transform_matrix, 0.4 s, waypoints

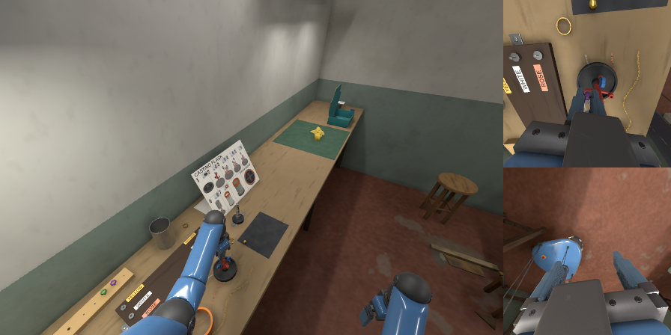R 369 -402 121, 0 0 -100, 0 -100 0, 94. L 604 142 89, 0 0 -100, -72 -69 0, 15. Base. Camera 119 2 911, 80 1 -60, 2 -100 0
right matrix: 1.000 0.001 -0.001 0.369 0.001 -1.000 -0.001 -0.402 -0.001 0.001 -1.000 0.121; gripper: 0.094
left matrix: 0.691 -0.723 0.001 0.604 -0.723 -0.691 0.002 0.142 -0.001 -0.002 -1.000 0.089; gripper: 0.015
base: 0.000 0.000 0.000

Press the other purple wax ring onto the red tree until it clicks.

right matrix: 1.000 0.001 0.000 0.368 0.001 -1.000 -0.001 -0.402 0.000 0.001 -1.000 0.121
left matrix: 0.691 -0.723 0.003 0.603 -0.723 -0.691 0.003 0.143 0.000 -0.004 -1.000 0.109; gripper: 0.021
